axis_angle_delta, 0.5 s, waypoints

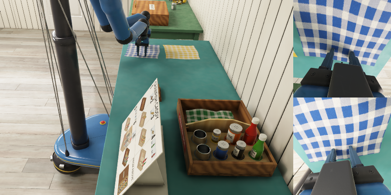R 412 173 13, 0 0 -100, 90 -43 0, 43. L 494 337 13, 0 0 -100, -90 44 0, 49. Base. Camera -207 -1412 799, 32 76 -57, 93 -37 4

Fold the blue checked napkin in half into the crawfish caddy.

right position: 0.0 -0.1 -0.5; rotation: -0.95 -0.32 -0.03 0.3; gripper: 3.6
left position: -0.1 0.0 -0.4; rotation: -0.59 0.81 0.07 0.4; gripper: 4.3
base: 0.0 0.0 0.0
